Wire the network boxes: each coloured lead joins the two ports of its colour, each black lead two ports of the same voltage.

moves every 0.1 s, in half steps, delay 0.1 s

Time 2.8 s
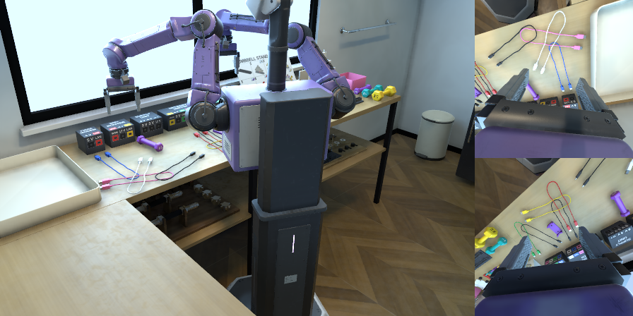C527 R484624688500600500404500471094e553575640 L394638610500600500404500471094e474560598

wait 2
Re510506515
Re516510525
Re519512528
hold
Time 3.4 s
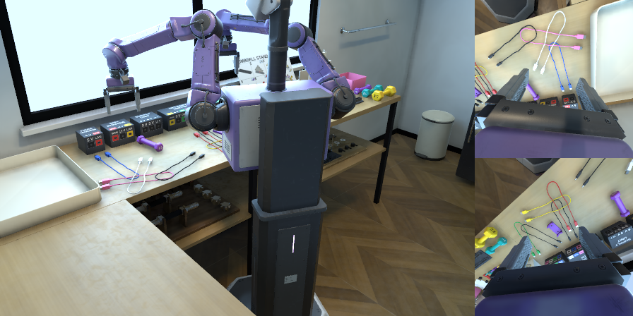C527 R484624688500600500404500471094e554576642 L394638610500600500404500471094e474560598

hold
hold
hold
B500500501
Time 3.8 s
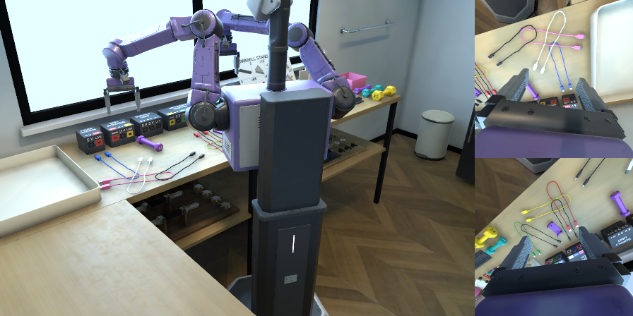C527 R484624688500600500404500471094e555576644 L394638610500600500404500471094e474560598

B500500505
B500500511
B500500517
B500500522
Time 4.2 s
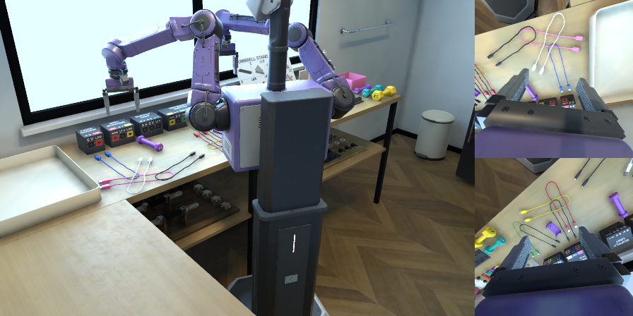C527 R482624687500600500405500469094e554576645 L393638608500600500405500470094e473560597

L499500498 B500500528
R499500498 L501500497 B500500534
B500500539
B500500544
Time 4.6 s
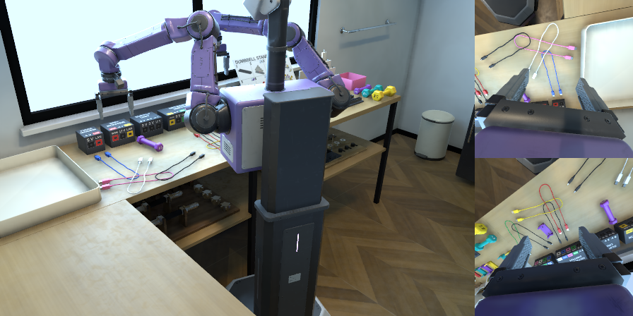C527 R471624682500600500408500461094e548576646 L390638595500600500408500462094e471560592

B500500549
B500500554
L499500498 B500500558
R499498498 B500500562
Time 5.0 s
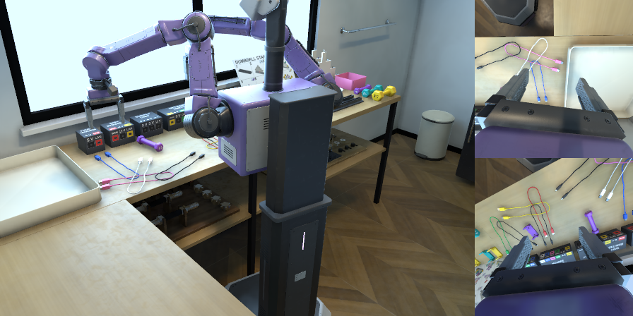C527 R455624672500600500414500449094e537576647 L388638574500600500414500449094e468560583

B500500567
B500500571
B500500574
B500500577
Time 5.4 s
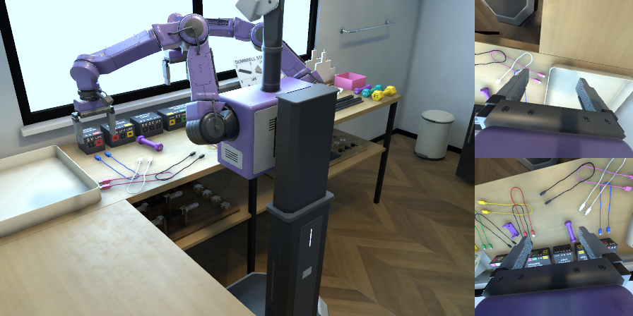C527 R436623655500600500426500433094e522577646 L389638546500600500426500433094e466560571

R500500500 L502498499 B500500580
B500500583
B500500585
B500500587
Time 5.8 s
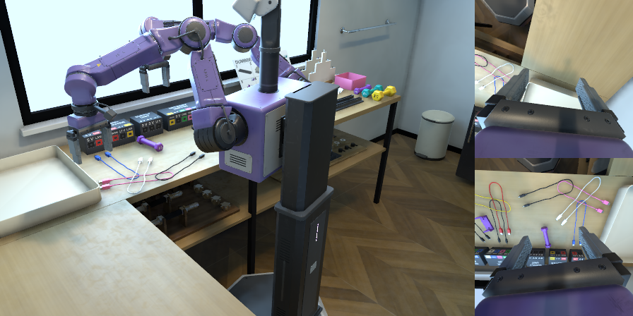C527 R419624630500600500443500418094e504577641 L397638513500600500443500418094e467560555

L502500499 B500500589
B500500591
B500500591
B500500592
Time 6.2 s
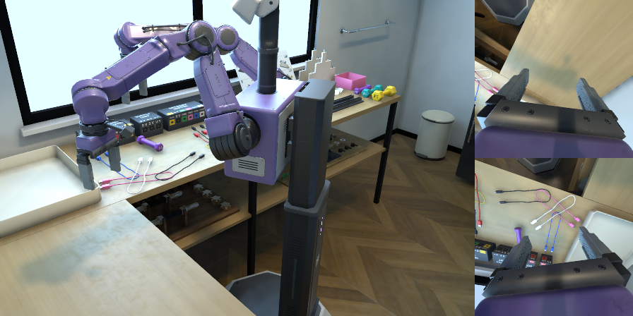C527 R406624598500600500466500406094e486577631 L416638480500600500466500406094e472560539

B500500592
B500500592
B500500590
B500500590
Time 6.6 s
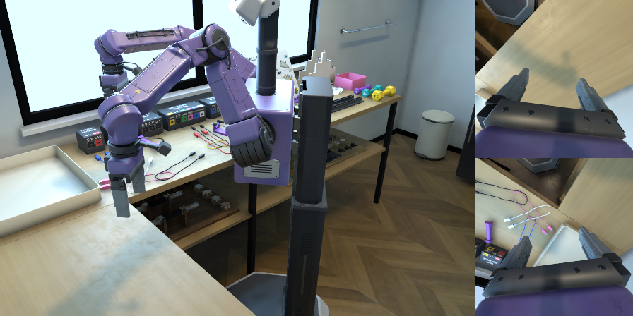C527 R402624564500600500491500400094e471577616 L442638452500600500491500400094e481560523

B500500589
B500500587
B500500584
B500500582
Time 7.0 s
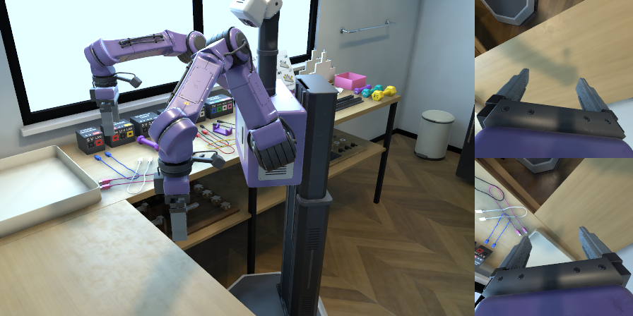C527 R407624531500600500517500401094e460577599 L474638433500600500516500401094e494560512

B500500580
B500500577
B500500573
B500500569
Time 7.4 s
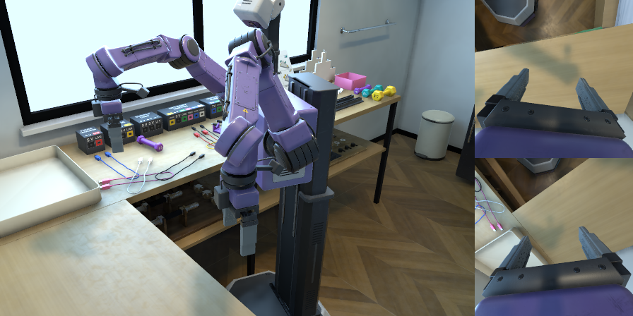C527 R418624504500600500538500408094e455577581 L505638422500600500538500408094e508560504

B500500565
L498498501 B500500561
R499500503 B500500556
B500500551
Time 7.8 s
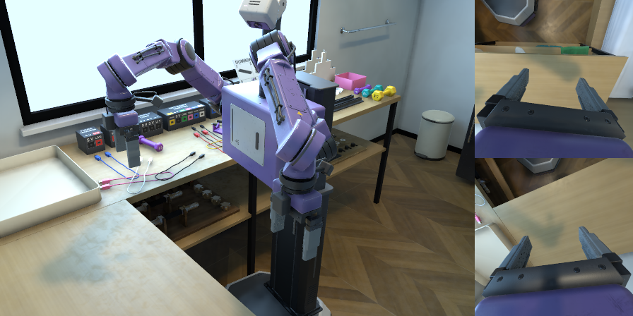C527 R432624484500600500555500416094e454577566 L532638420500600500554500416094e520560500

L498500501 B500500547
B500500542
B500500537
B500500531
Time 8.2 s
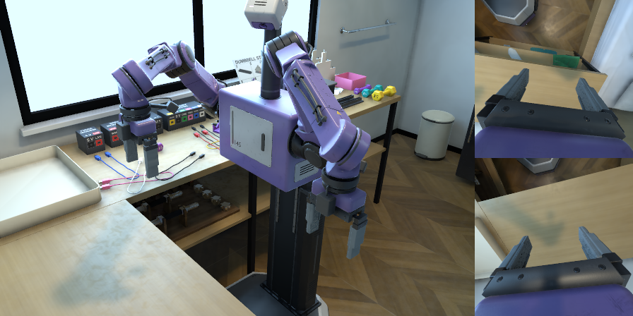C527 R444624471500600500565500424094e454577555 L551638421500600500565500424094e529560499

R498500501 B500500526
L498500501 B500500520
B500500514
R497500502 L496500501 B500500508
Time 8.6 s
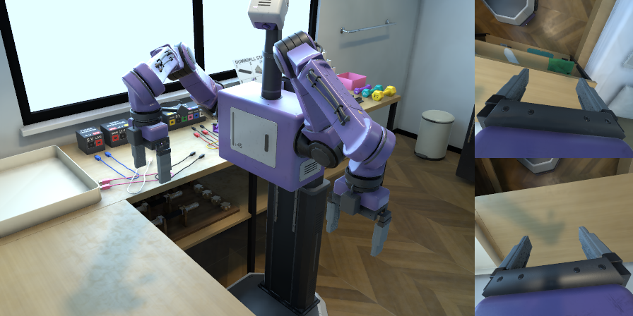C527 R450624465500600500570500429094e456577549 L561638422500600500570500429094e534560499

B499500503
B492500499
B481500496
R505496504 B467500492
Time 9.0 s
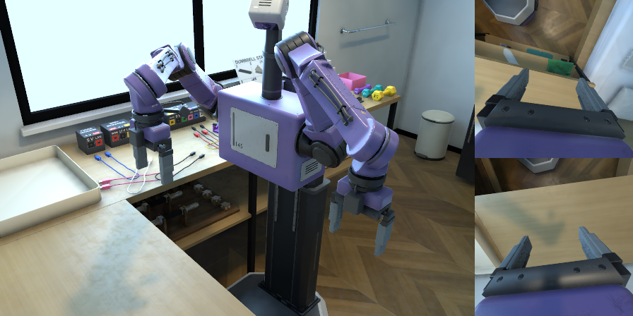C527 R451624465500600500571500429094e456576549 L563639423500600500571500429094e536560499

B456501490
B446501488
B439501488
B434501488
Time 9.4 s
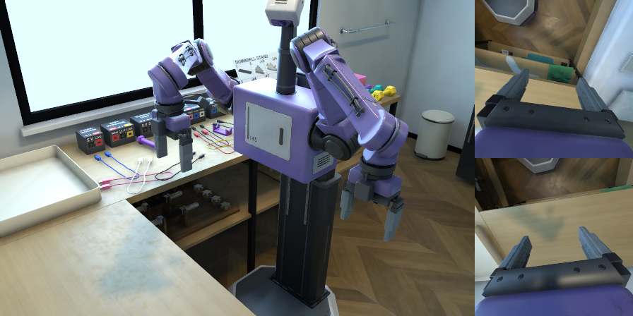C527 R463623482500600500569500427094e468576562 L572638436500600500568500427094e546560511

B432501486
L503498501 B432501486
B435501487
B440501488
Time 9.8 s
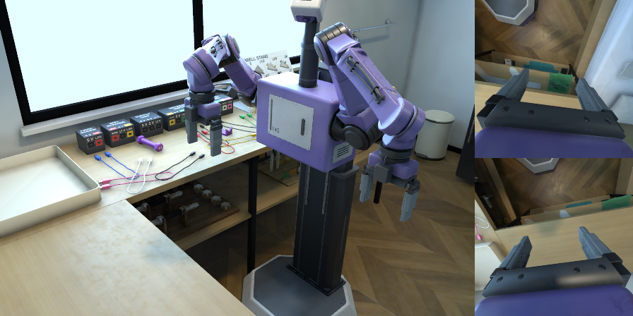C527 R480623504500600500566500425094e487576584 L587638454500600500566500424094e564560530

B448501490
B457500492
B468500495
B481500496
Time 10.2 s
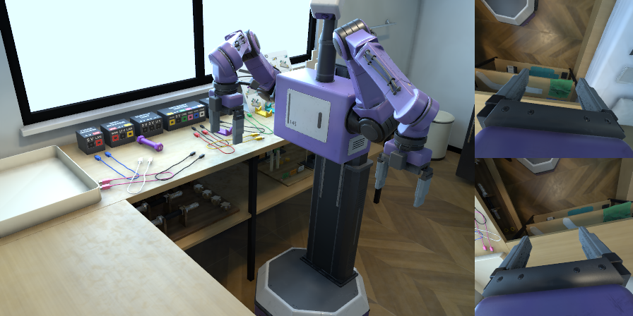C527 R493623520500600500564500423094e504576601 L599638467500600500563500423094e578560544

hold
hold
hold
hold
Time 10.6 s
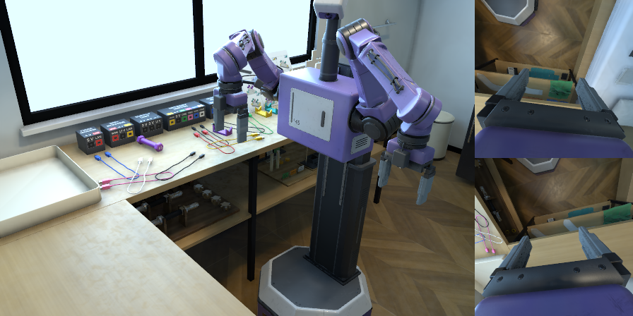C527 R494624522500600500563500423094e508576605 L600638469500600500563500422094e582560547

hold
hold
R498502501
R491510504503502501500
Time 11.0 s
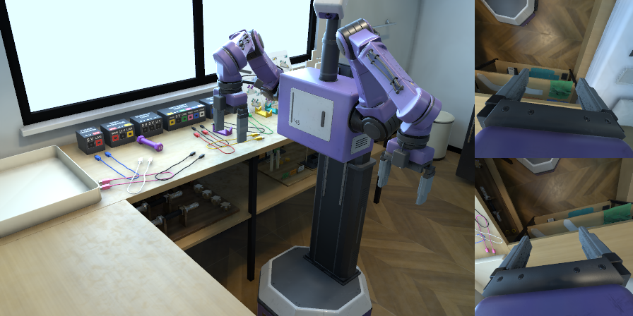C527 R495623522500600500563500423094e508576605 L601638469500600500563500422094e582560547

R483522511504502499500
R475536524509504499500e498498504
R464552536512506500500e499496506
R451564549516512499500e502494506
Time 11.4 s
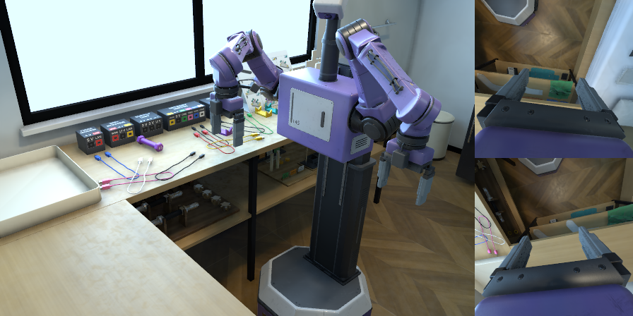C527 R491628524500600503562503422094e507577605 L601638469500600500563500422094e582560547

R436576563518516498500e496494508
R424584581519520497500e495494511
R411588601518524495500e494492513
R403588621518530495500e494492516
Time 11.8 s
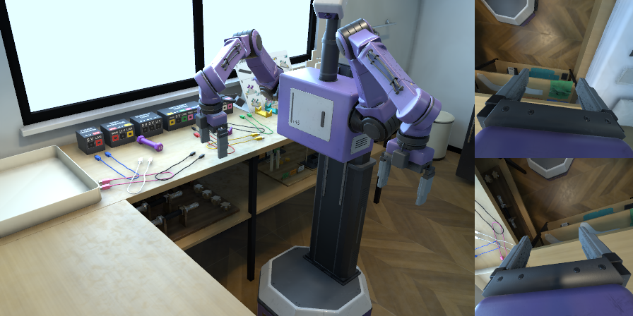C527 R480641536502599514554511417094e506575606 L601638469500600500563500422094e582560547

R395584643517538493500e494490516
R394578663516544495500e493488519
R394568682512550497500e494486520
R401554699509556499500e496484524
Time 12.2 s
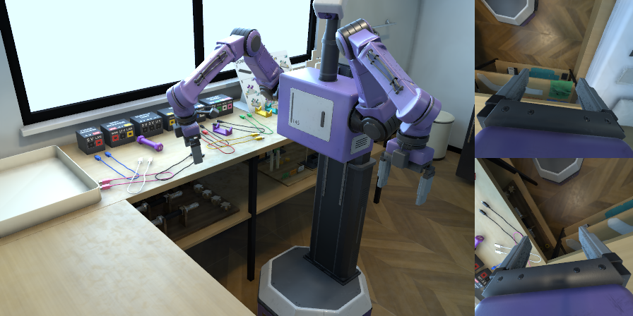C527 R461656561511597522534518408094e505574609 L600638469500600500563500422094e582560547

R410542712504560502500e499484524
R424528720502564506500e501482523
R440516721498564511500e502482525
R456506720497566514500e504482524
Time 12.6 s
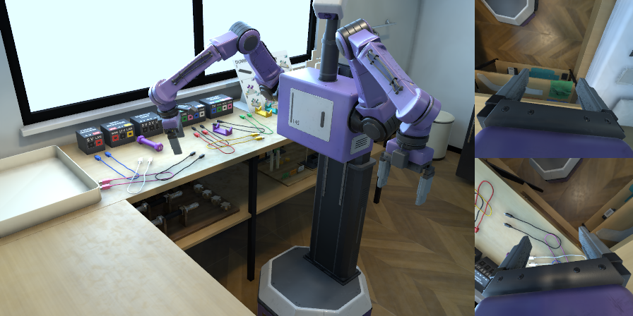C527 R445664597518597519498520402094e504571614 L600638469500600500563500422094e582560547

R473498714497566517500e505484523
R488490701497564521500e507484522
R503486687496560524500e509484521
R515484669498556523500e509484518
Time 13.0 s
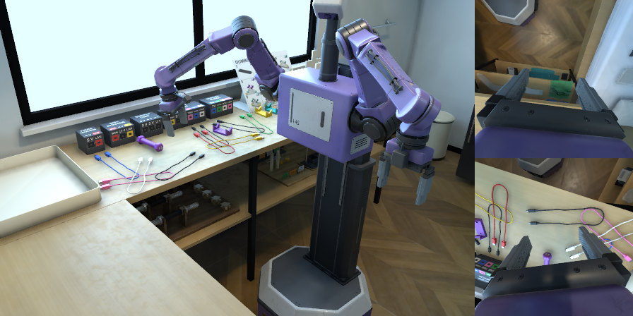C527 R439664634513599509458514410094e504568619 L600638469500600500563500422094e582560547

R524484649497550521500e508488516
R528486627499544520500e508490512
R528488604499538517500e507492510
R525490579502530513500e506494506
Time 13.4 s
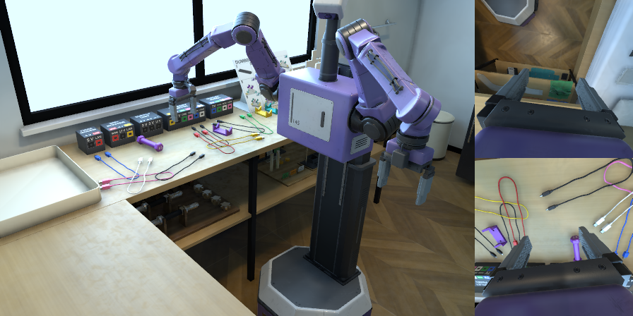C527 R443661660502600504432504427094e505565622 L600638469500600500563500422094e582560547

R520492556501522509500e505496504
R513494534502514506500
hold
hold
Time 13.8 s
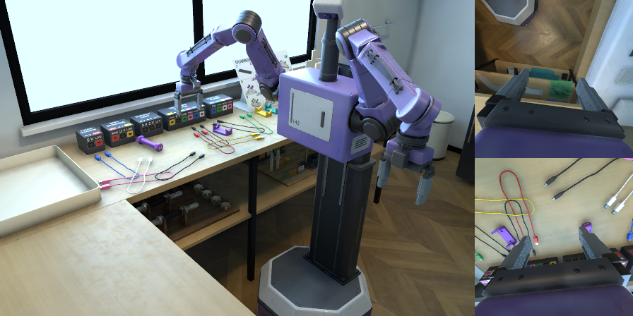C527 R446660670497600504423500437094e506564624 L600638469500600500563500422094e582560547

hold
hold
hold
R501510494500510500500
R502524489500524500500
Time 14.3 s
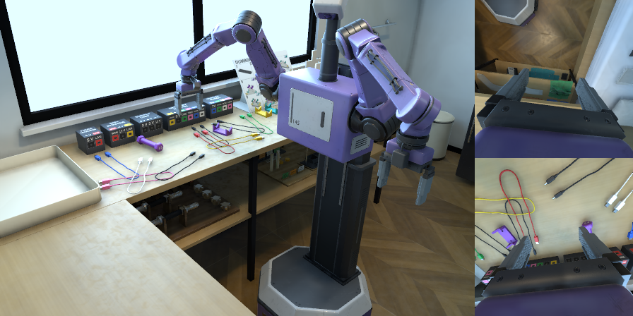C527 R446660670497600504422500437094e506564624 L600638469500600500563500422094e582560547

R503544479500546500500
R505560471500564500460
R506572465500578500460
R506576462500584500460e468544459
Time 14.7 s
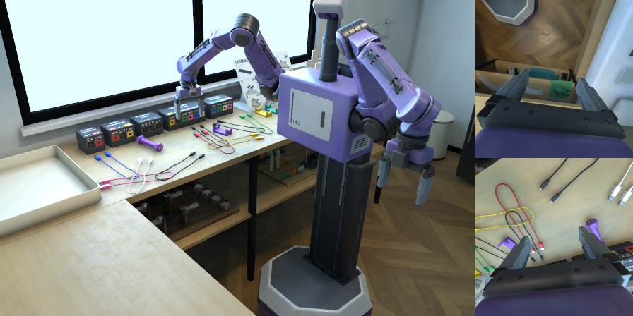C527 R446666667498600505410500456083e504567620 L600638469500600500563500422094e582560547

R506578462500584500472e468546459
R508578461500584500500e470546462
R508578461500584500500e471544471
R506572462500580500500e475542476
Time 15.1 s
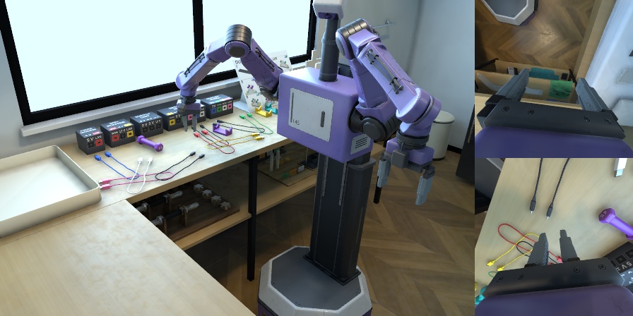C527 R448680661501600506400501506026e498575613 L600638469500600500563500422094e582560547

R505558471500564500500e481534482
R503542479499546503500
R502522489499526503500
hold
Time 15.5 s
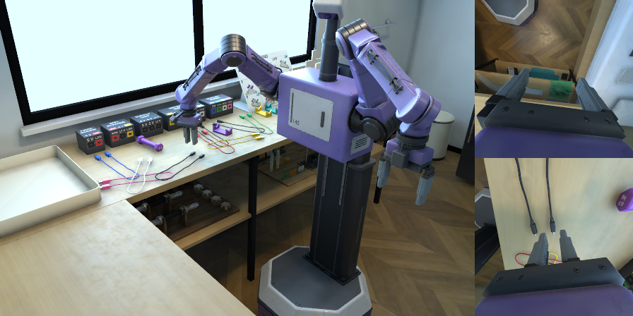C527 R449691655503600505411501546026e494582609 L600638469500600500563500422094e582560547

hold
hold
R500500500
R500502500
R500512500
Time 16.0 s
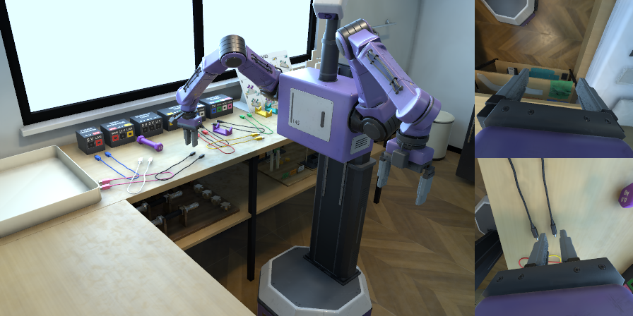C527 R449692654502600505414500551026e494582609 L600638469500600500563500422094e582560547

R500524500
R500540500
R500550500
R499548498
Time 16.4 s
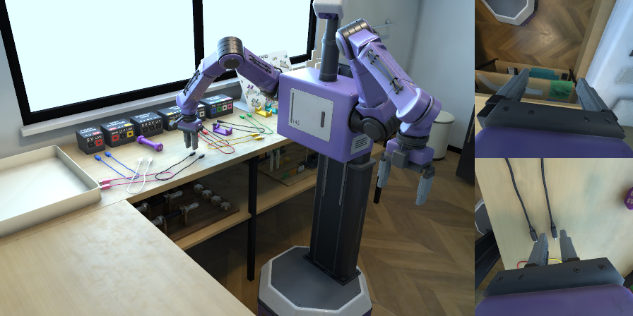C527 R449697654503600505414500550026e492584610 L600638469500600500563500422094e582560547

R499540498
R499522498500500500500
hold
R500502500
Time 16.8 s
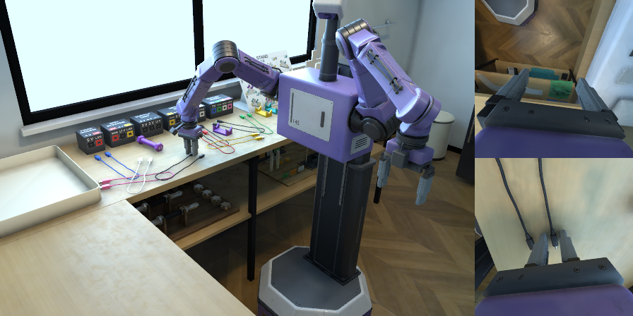C527 R449703654503600505414500550026e488587611 L600638469500600500563500422094e582560547

hold
R500500500500500500474
hold
hold
hold
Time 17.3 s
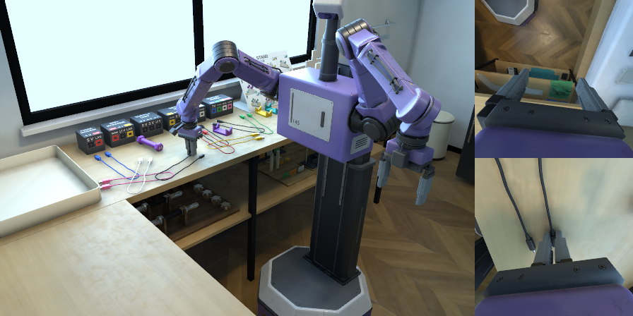C527 R449703654503600505414500550011e488587611 L600638469500600500563500422094e582560547

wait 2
R500484500e509496492
R500464500e519486490
R500430500e539468486
R501402502e554456488
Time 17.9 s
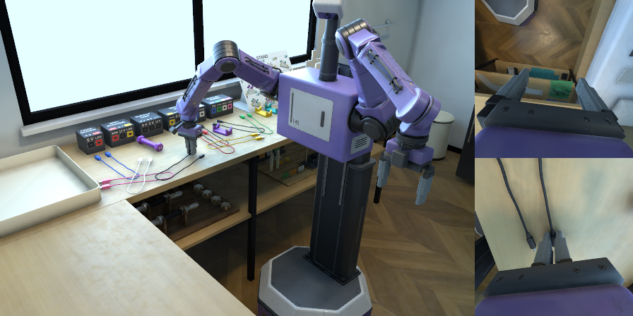C527 R449701654503600505414500550011e489586610 L600638469500600500563500422094e582560547

R500382500e565448493
R501374502e569434510
R500372500e572426529
R501370502e572434529
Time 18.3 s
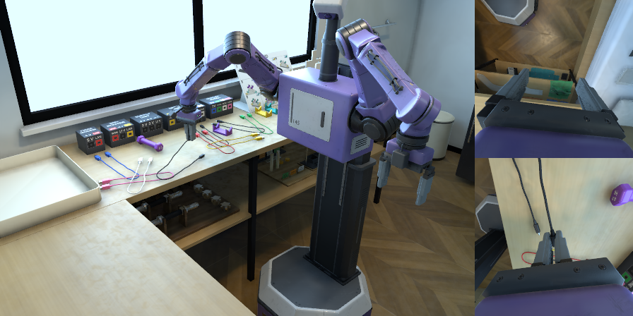C527 R449682654502600505414500550011e500577609 L600638469500600500563500422094e582560547

R501370502
R501370502
R500370500
R498372501
